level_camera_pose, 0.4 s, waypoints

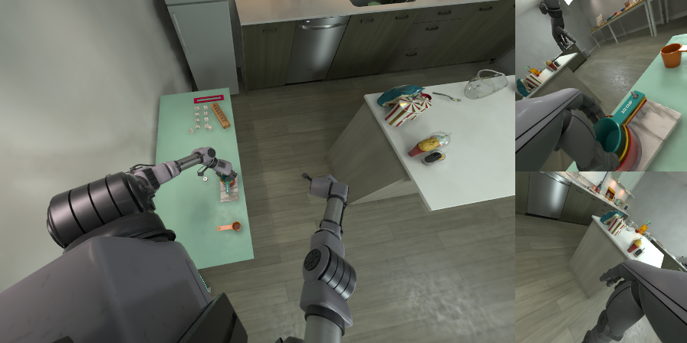R 316 823 282, 0 100 0, 81 0 59, 96, tips 15 -12 123, 26 105 124, 5 106 125, -16 106 122, -40 102 103. L -180 941 379, 2 100 -2, -98 2 17, 59, tips 15 -7 124, 24 -81 126, 5 -81 125, -12 -43 56, -28 -40 51. Base. Camera 1030, 0 92 40, 100 0 0
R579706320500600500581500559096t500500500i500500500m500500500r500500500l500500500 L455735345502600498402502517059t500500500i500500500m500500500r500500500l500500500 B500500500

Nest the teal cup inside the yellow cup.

L455734345502600498402502517062t500502500i500498500m500498500
